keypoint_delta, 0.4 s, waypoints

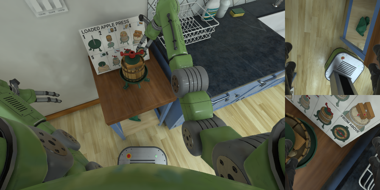R 20 500 625, -32 87 38, 43 -23 87, 126, tips 18 -74 147, 18 74 147, -18 74 146, -18 -72 147. L -483 567 242, 4 99 15, 87 -10 48, 126, tips 18 74 147, 18 -74 147, -18 -74 147, -18 74 147. Base. Head 0 62. Camera 1558, 0 88 47, 100 0 0

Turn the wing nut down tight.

R490501426500499498499501499t500500500i500500500m500500500r500498499 L499501499 B500500500
